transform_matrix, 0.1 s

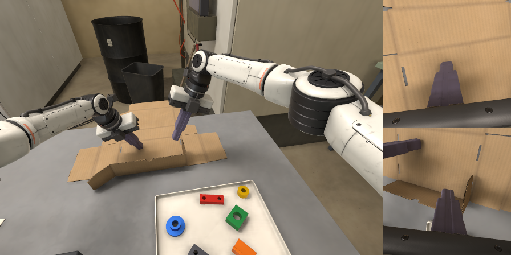R 617 -43 112, -6 38 -92, 0 -93 -38, 0. L 690 101 17, 25 -31 -92, -3 -95 31, 0. Base. Head -10 40. Camera 151 -15 534, 76 -13 -64, -17 -98 0
right matrix: 0.998 0.000 -0.060 0.617 0.023 -0.927 0.375 -0.043 -0.056 -0.376 -0.925 0.112; gripper: 0.000
left matrix: 0.968 -0.027 0.248 0.690 0.052 -0.950 -0.307 0.101 0.244 0.310 -0.919 0.017; gripper: 0.000
base: 0.000 0.000 0.000
head: -0.175 0.696

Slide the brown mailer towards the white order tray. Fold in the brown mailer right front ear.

right matrix: 0.998 -0.003 -0.070 0.620 0.023 -0.929 0.369 -0.044 -0.066 -0.369 -0.927 0.116
left matrix: 0.970 -0.030 0.243 0.689 0.046 -0.952 -0.302 0.100 0.240 0.304 -0.922 0.002
head: -0.174 0.695
